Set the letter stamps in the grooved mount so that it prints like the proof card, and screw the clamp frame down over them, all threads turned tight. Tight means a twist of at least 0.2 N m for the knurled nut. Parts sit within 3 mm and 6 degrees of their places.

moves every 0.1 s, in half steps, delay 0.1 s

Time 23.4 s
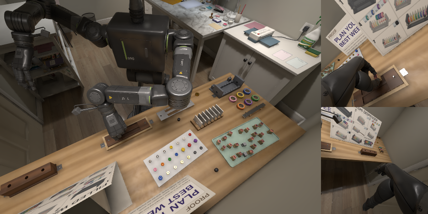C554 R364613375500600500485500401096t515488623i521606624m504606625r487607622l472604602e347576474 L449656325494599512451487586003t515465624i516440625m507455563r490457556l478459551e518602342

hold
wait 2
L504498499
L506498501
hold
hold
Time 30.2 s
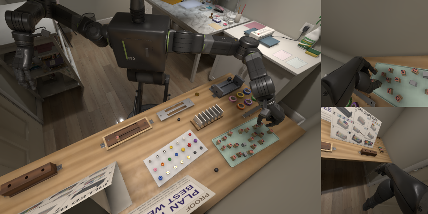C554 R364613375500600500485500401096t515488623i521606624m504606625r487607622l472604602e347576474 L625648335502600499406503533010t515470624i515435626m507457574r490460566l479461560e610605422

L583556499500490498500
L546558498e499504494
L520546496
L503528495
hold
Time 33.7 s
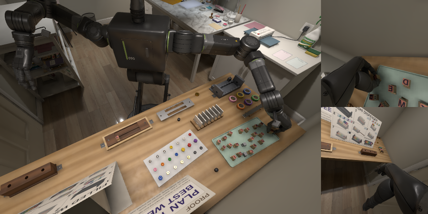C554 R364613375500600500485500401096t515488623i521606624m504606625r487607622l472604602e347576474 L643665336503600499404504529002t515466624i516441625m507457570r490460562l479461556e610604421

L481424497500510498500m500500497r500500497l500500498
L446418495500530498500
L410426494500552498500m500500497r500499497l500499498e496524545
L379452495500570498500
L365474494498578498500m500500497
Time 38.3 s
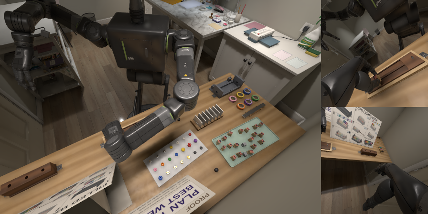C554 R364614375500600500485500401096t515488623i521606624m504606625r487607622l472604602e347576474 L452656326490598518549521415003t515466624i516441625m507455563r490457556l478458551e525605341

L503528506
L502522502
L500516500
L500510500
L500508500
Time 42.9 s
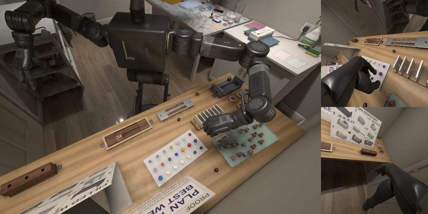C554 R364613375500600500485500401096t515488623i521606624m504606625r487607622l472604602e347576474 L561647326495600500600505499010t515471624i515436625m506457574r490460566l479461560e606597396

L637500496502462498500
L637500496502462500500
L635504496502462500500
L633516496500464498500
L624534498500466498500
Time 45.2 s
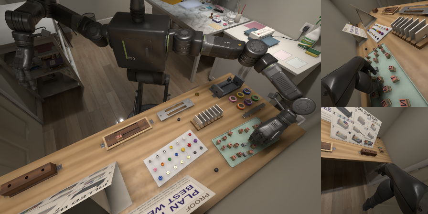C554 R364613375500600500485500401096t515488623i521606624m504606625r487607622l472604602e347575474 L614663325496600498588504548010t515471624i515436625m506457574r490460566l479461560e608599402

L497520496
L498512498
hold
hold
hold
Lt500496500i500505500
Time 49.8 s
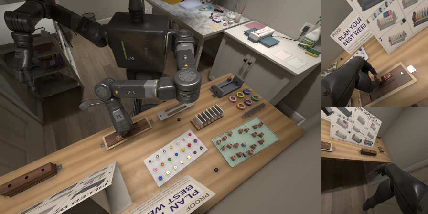C554 R363614375500600500485500401096t515488623i521606624m504606625r487607622l472604602e347576474 L455654328494599511451487586003t515467624i516442625m507455563r490457556l478458551e525592341

Lt502490497
hold
hold
hold
L502500500
L504500499
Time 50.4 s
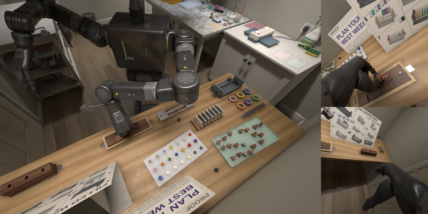C554 R363614375500600500485500401096t515488623i521606624m504606625r487607622l472604602e347576474 L455656328493599511451487586004t516467624i516442625m507455563r490457556l478458551e524594341

L506502501
L506500501
hold
hold
L502508500502496498500
L500520502501492494500
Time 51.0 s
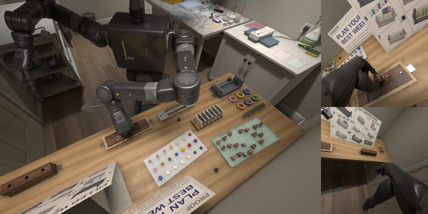C554 R364614375500600500485500401096t515488623i521606624m504606625r487607622l472604602e347576474 L455656329493599511451487586004t516467624i516442625m507455563r490457556l478458551e525594341

L500526502
L500522500
L502516498
L502512500
L502508500
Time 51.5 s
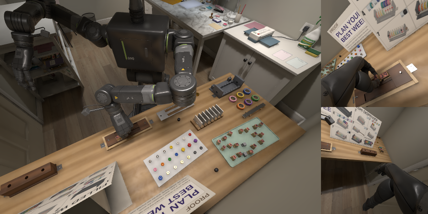C554 R363614375500600500485500401096t515488623i521606624m504606625r487607622l472604602e347576474 L455661329496599511448488584004t516467624i516442625m507455563r490457556l478458551e522597341

L502506500
L502504498
L502504498498500498500
L496504503482500491500
L489506508469500483500
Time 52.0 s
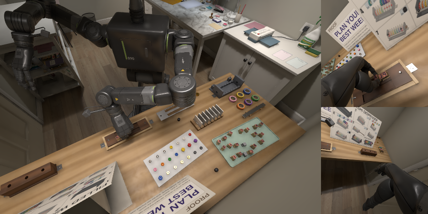C554 R364614375500600500485500401096t515488623i521606624m504606625r487607622l472604602e347576474 L455663328496599511448488584004t516467624i516442625m507455563r490457556l478458551e522598341

L490504510473500485500
L495500505486500492500
hold
hold
hold
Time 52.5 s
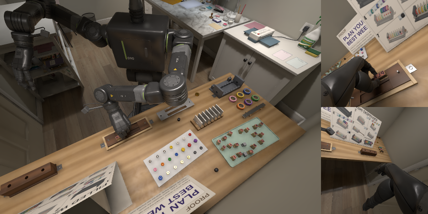C554 R363614375500600500484500401096t515488623i521606624m504606625r487607622l472604602e347576474 L454664329504600496448506585003t516467624i516442625m507455563r490457556l478458551e514598342

hold
hold
Lt501494498i500505498
Lt500499500i500501500
Lt500501500i500499500
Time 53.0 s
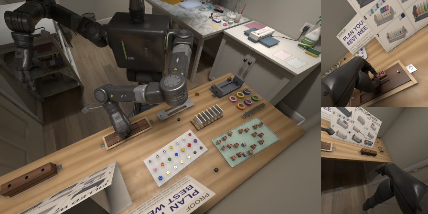C554 R364614375500600500485500401096t515488623i521606624m504606625r487607622l472604602e347576474 L454664329504600496448506585004t516467624i516441625m507455563r490457556l478458551e514598342

Lt500502500i500499500
Lt500502500i500498500
Lt500502500i500498500
Lt500502500i500498500
Lt500501500i499497500m500500502r500501502l500500502
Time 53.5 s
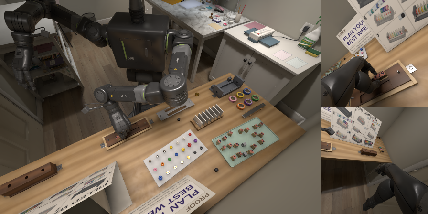C554 R364614375500600500485500401096t515488623i521606624m504606625r487607622l472604602e347576474 L454664329504600496448506585007t515469624i516439626m507455563r490457556l478458551e514598342

Lm500501507r500502506l501502505
Lm500501505r500502504l500501503
L502494500m500501508r500502507l501502505
L502482500l500500503e498484500
L506462501m500500505r500501505e502460502
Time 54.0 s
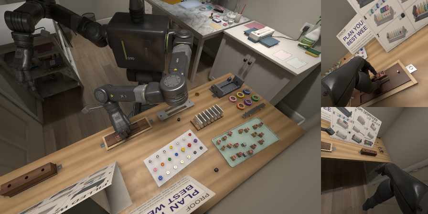C554 R364614375500600500485500401096t515488623i521606624m504606625r487607622l472604602e347576474 L454664329504600496448506585010t515471624i515436626m507456569r490459561l478460555e514598342

L514438501l500500502e509432503
L537426504500502500500l501501502e535432500
L574430505500504500500e569420502
Re500500502 L609446507502506500500e603420506
L632468509502508500500e617416518
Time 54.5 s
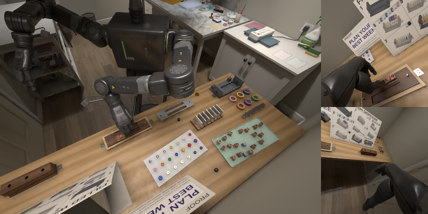C554 R363614375500600500485500401096t515488623i521606624m504606625r487607622l472604602e347576474 L458653329504600496448506585010t515471624i515436626m507457574r490460566l479461559e521585342

L638488512502508500500e628448522
L638496512500508500500e635470529
L638498510500508500500
L636500510502508500500
L638500510502508500500
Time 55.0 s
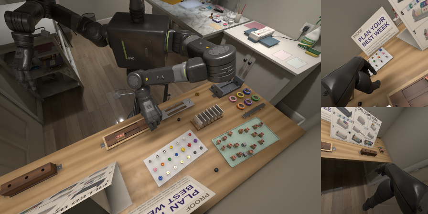C554 R364614375500600500485500401096t515488623i521606624m504606625r487607622l472604602e347576474 L492647332503600495455506589010t515471624i515436626m507456574r490460566l479461559e552573348

L638500512502508500500
L640498511500508500500
L638500512500508500500
L638500510500508500500
L636500510500508500500
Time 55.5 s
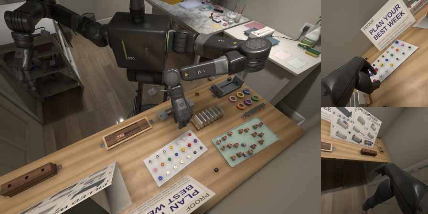C554 R364614375500600500485500401096t515488623i521606624m504606625r487607622l472604602e347576474 L521647335503600496460505592010t515471624i515436626m507456574r490460566l479461559e589580371

L638500510500508500500
L638500510500508500500
L640500510500508500500
L638500510500508500500
L638500510502508498500
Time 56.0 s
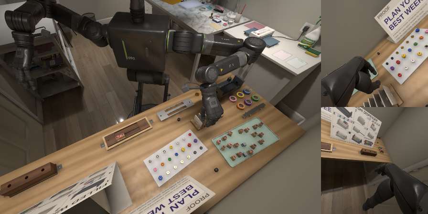C554 R364613375500600500485500401096t515488623i521606624m504606625r487607622l472604602e347576474 L557647338501600496467504594010t515471624i515436626m507456574r490460566l479461559e610602413

L638500508502508498500
L638500510500508500500e480548593
L638500510500508500500e481538575
L636500510500508500500e483528554
L636500508500510498500e488516535
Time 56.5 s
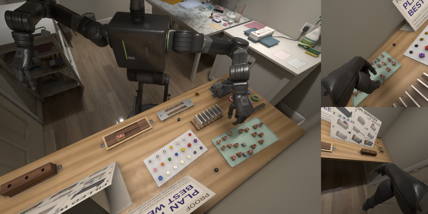C554 R364613375500600500485500401096t515488623i521606624m504606625r487607622l472604602e347576474 L586647340501600496473504596010t515471624i515436626m507456574r490460566l479461559e607615439

L634508509500510500500e492512522
L632524509500508500500e494510513
L613544508500506498500e497508505
L582558506500504498500
L547558502500504498500
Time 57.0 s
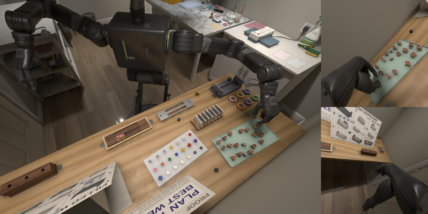C554 R364613375500600500485500401096t515488623i521606624m504606625r487607622l472604602e347576474 L621651343500600496480504598010t515471624i515436626m507456574r490460566l479461559e606618444

L520546500
L506530499
hold
hold
hold
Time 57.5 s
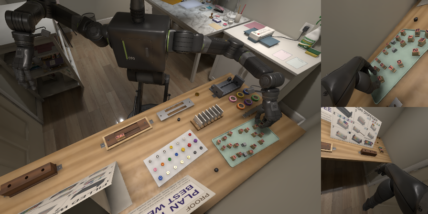C554 R364613375500600500485500401096t515488623i521606624m504606625r487607622l472604602e347576474 L628661344500600496482504598010t515471624i515436626m507456574r490460566l479461559e605618444

hold
L498500498
L497506496
L495518497502502500500
L495526495
L497524496e498510498
L499516496
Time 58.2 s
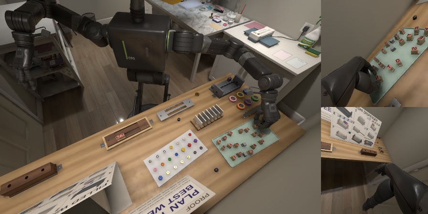C554 R364613375500600500485500401096t515488623i521606624m504606625r487607622l472604602e347576474 L627664343501600497483503598010t515471624i515436626m507456574r490460566l479461559e605618444

hold
hold
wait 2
L498500498
Lt500497501i501506500
hold
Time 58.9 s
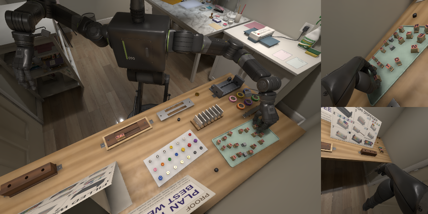C554 R364613375500600500485500401096t515488623i521606624m504606625r487607622l472604602e347576474 L627667343501600497483503598010t515470624i515436626m507456574r490460566l479461559e605619443

Lt500496501i501507500
Lt499495500i500507500
Lt500496499i500504499
Lt500492497i501508497m500500499r500499498l500500499
Lt501488496i502512495m500500497r500500497l500500497
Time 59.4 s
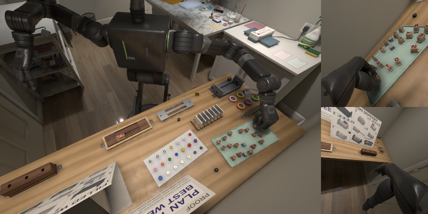C554 R364613375500600500485500401096t515488623i521606624m504606625r487607622l472604602e347576474 L627667343501600497483503598004t515468625i516441627m507456574r490460566l479461559e605619443

Lt501487496
L500492498t501487496i502513496m500500497r500500497
L500478498m500500497r500500497l501499498
L496458499500502500500t502487496m500500497l501499498
L489434498500504500500m500500497r500500497l501499498
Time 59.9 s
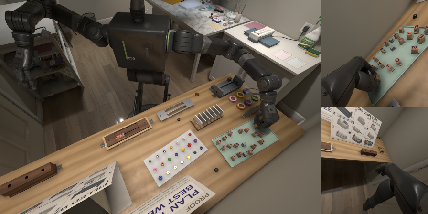C554 R364613375500600500485500401096t515488623i521606624m504606625r487607622l472604602e347576474 L627664343501600497483503598003t515467624i516442626m507456569r490460561l479460556e605619443

L467420496500514500500i502513495m500500497l500500498
L430420492498534500500e502496498
L393436491498552498500m500500497r500499497l500500498e501502494
L368462489496562501500e501506492
L360484489496566501500e503502483
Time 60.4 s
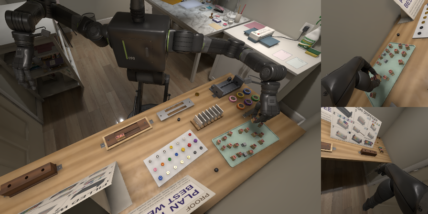C554 R364613375500600500484500401096t515488623i521606624m504606625r487607622l472604602e347576474 L613648342500600495507505600003t515467624i516442626m507456565r491460558l479460553e606617443

L355498487496568503500m500499498r499499499l500499499e506498477
L355500487496568503500e508494468
L354500488496570503500e512482455
L354500488497570505500r500498499l500499499e514476441
L355500487499568504500e514470428
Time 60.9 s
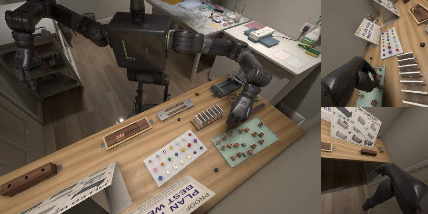C554 R364613375500600500485500401096t515488623i521606624m504606625r487607622l472604602e347576474 L582647340497600493554508584003t515467624i516442626m507455563r490459557l478459552e608616436

L357500487499568504500
L357498487497568505500
L355502487497570505500
L355502487499568506500
L355502487499568506500e472420355
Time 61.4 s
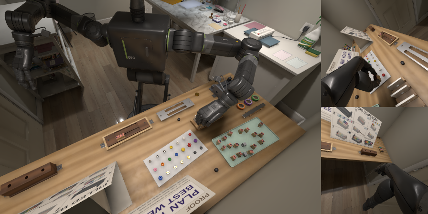C554 R364613375500600500485500401096t515488623i521606624m504606625r487607622l472604602e347575474 L545647337490599495592511537003t515467624i516442626m507455563r490457556l478458551e610604415

Re500508500 L355500485501568506500e451434348
L355500485501568506500e431448344
L355500485501568506500e414458347
L353502486499568506500e394468350
L355502487501568506500e376488362
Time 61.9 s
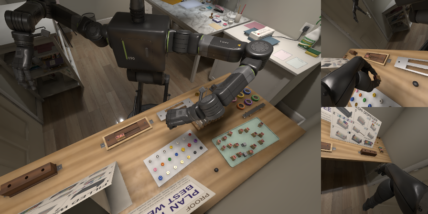C554 R364613375500600500484500401096t515488623i521606624m504606625r487607622l472604602e347576474 L514647335486599502598514487003t515467624i516442626m507455563r490457556l478458551e598588380

L355498487501568506500
L355500487503568504500
L355500485501566504500e338544401
L355506487503566504500
L372516490503560504500
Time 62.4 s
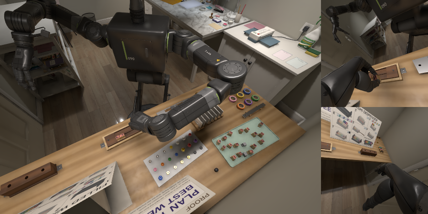C554 R363614375500600500484500401096t515488623i521606624m504606625r487607622l472604602e347576474 L476647331487598512572518433003t515467624i516442626m507455563r490457556l478458551e564589349

L399530494503548504500e350554466
L436538495500530502500e398548486
L473538499498514500500
L496526499
L504514501498500500500
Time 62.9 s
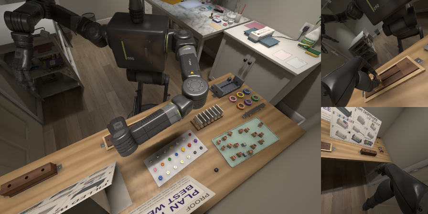C554 R363614375500600500484500401096t515488623i521606624m504606625r487607622l472604602e347576474 L457654330490598518549520415003t515467624i516442626m507455563r490457556l478458551e533601341

hold
hold
hold
hold
hold
hold
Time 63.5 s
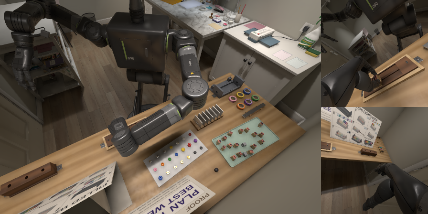C554 R363614375500600500485500401096t515488623i521606624m504606625r487607622l472604602e347576474 L457656330490598517549520415003t515467624i516442626m507455563r490457556l478458551e533602341

L502496500
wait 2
L502498502
hold
L504500501
L504510501502498498500
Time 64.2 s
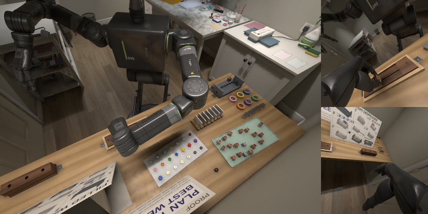C554 R364614375500600500485500401096t515488623i521606624m504606625r487607622l472604602e347576474 L457656330490598517549520415003t515467624i516442626m507455563r490457556l478458551e533602341

L507522503503496495500
L505528503
L504524501
L502516502
L502512500
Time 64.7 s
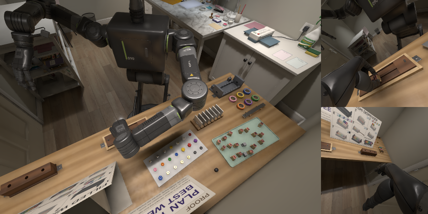C554 R364614375500600500485500401096t515488623i521606624m504606625r487607622l472604602e347576474 L458661331492598518551520416003t515467624i516442626m507455563r490457556l478458551e533605341

L500508500
L502506500
L502504500
L502502498498500500500
L496504503484500493500
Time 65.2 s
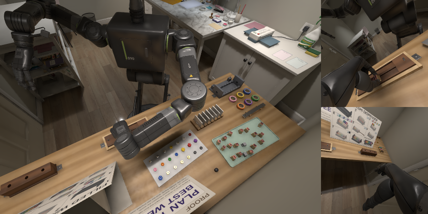C554 R364614375500600500485500401096t515488623i521606624m504606625r487607622l472604602e347576474 L458663331492598518551520416003t515467624i516442626m507455563r490457556l478458551e533606342

L491506508469500483500e497460496
L491506508471500485500e495460497
L497502505
hold
hold
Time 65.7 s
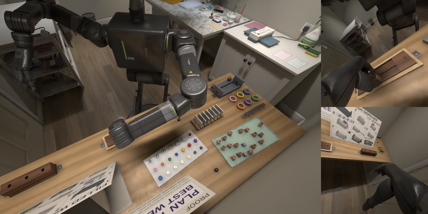C554 R363614375500600500485500401096t515488623i521606624m504606625r487607622l472604602e347576474 L457664331500600503552502414003t515467624i516442626m507455563r490457556l478458551e532600341

hold
L502498500500500500500t500493499i501507498
Lt500499500i500501500
Lt500501500i500499500
Lt501501500i500498500
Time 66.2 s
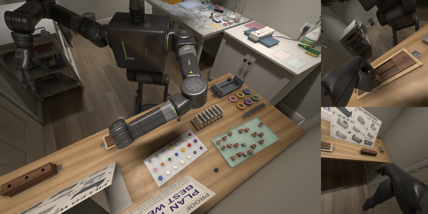C554 R364614375500600500485500401096t515488623i521606624m504606625r487607622l472604602e347576474 L457664331500600503552503414005t515468625i516441626m507455563r490457556l478458551e533600341

Lt501502499i500498499
Lt500502500i499497500
Lt499504500i499495500m500500502r500501502l500501501
Lt499503500m500500504r500502506l501502505
Lt500501500m500501504r500501504l500502504
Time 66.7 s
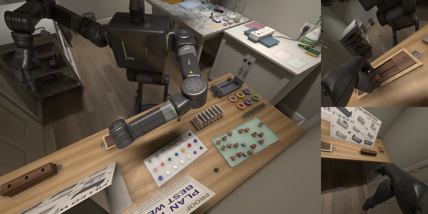C554 R364614375500600500485500401096t515488623i521606624m504606625r487607622l472604602e347576474 L457664331500600503552503414009t516470625i515437626m507455563r490457556l478458551e533600341

Lt500499500m499501507r500503505l501502504
L500494502i500501500m499500505r500502504l500501504
L500482502l501501504
L504460501500498500500m500500502l500500503
L514438498500492500500m500500502r500500502
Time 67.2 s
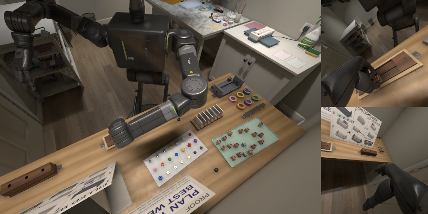C554 R364614375500600500485500401096t515488623i521606624m504606625r487607622l472604602e347576474 L457662331500600503552503414011t515471625i515435626m506456571r490461564l479461558e533600341

L537426493500478500500m500500502
L575430489500456500500m500500502r500499501e605450518
L611446482500436500500r500499501e646456535
L631470481500424502500e664468554
L635490480500420502500m500500501e661484571
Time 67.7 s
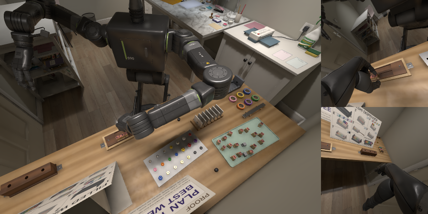C554 R364614375500600500485500401096t515488623i521606624m504606625r487607622l472604602e347576474 L472648328499600502576502435010t515471625i515436626m506456574r490460566l478461559e551590344

L634496478500418502500e649488585
L634498478500416500500e635494594
L634498478500418500500e620494601
L635502480500418500500
L634496476500418502500
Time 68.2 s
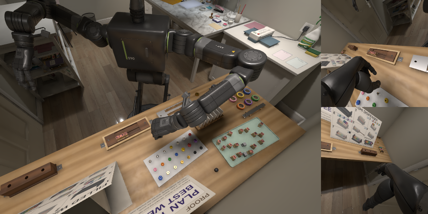C554 R364614375500600500485500401096t515488623i521606624m504606625r487607622l472604602e347576474 L504647323497600501600503498010t515471625i515436626m506456574r490460566l478461559e586588365

L634500478500418500500
L634500476500418500500
L634500476500418500500
L634498476500418500500
L634500476500416498500
